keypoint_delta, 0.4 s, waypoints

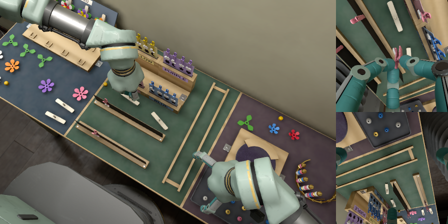R 140 698 83, -11 98 14, -99 -9 -14, 135, tips 0 -76 146, 65 37 147, -65 38 146. L -92 731 339, 0 100 0, 49 0 87, 4, tips 0 20 145, 4 0 146, -5 -1 145. Base. Camera 897, 3 93 36, 100 -3 0

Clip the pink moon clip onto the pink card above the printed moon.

R500500500504500500495499499t500500500i500500500m500500500 L484499581510500519488500483t500477487i469516471m529514473 B501500500
